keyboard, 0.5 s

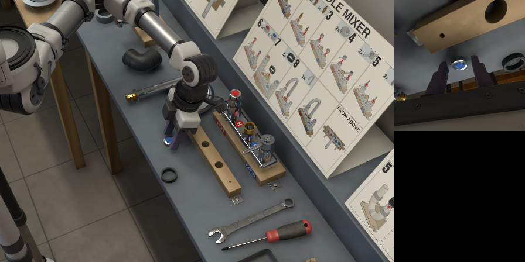R -60 1089 876, -30 95 -9, 29 0 -96, 42. Base. Camera 1108, 0 77 64, 100 0 0

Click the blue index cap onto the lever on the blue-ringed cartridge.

> a1 f4 x40
